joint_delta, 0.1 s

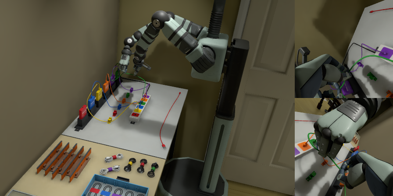R joints 112 4 24 69 -18 -40 -74, 555 -4 168, -1 1 -100, -3 100 1, 0, tips 15 33 91, 16 44 92, 6 38 53, -9 36 47. L joints 130 -1 18 108 -20 1 -82, 487 -9 175, 33 1 -94, -2 100 0, 0, tips 13 -32 105, 14 -44 106, 5 -37 57, -8 -34 52. Torso joints 770. Base. Camera -13 1707 945, 20 -86 -46, -96 -28 10

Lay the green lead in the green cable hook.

R463502485485492514481500t501508496i501493496m500500500r500500500 L456481503483504538499501t501484494i503515494m500500497r500500498 B500500500
